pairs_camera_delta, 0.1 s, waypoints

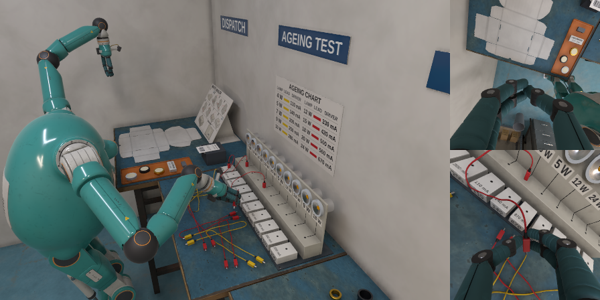R 35 196 1206, 64 47 61, 74 -15 -66, 6, tips 0 -11 144, 12 11 146, -12 13 146. L -604 -402 1635, 4 89 45, 54 36 -76, 0, tips 0 6 145, 12 -3 146, -12 -3 146. Base. Camera 824, -3 -89 -45

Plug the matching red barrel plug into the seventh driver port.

R: position x=+42 y=-5 z=-7 rotation rx=+22.4 ry=+12.2 rz=-6.9 grip=-6 thumb thumb_x=+0 thumb_y=+8 thumb_z=-4 index index_x=+0 index_y=-6 index_z=-2 middle middle_x=+0 middle_y=-8 middle_z=-3 | L: position x=+0 y=+0 z=+0 rotation rx=+0.0 ry=+0.1 rz=+0.1 grip=+1 thumb thumb_x=+0 thumb_y=-1 thumb_z=-1 index index_x=+0 index_y=+2 index_z=-1 middle middle_x=+0 middle_y=+2 middle_z=-1 | base forward=+0 left=+0 turn_left=+0.0
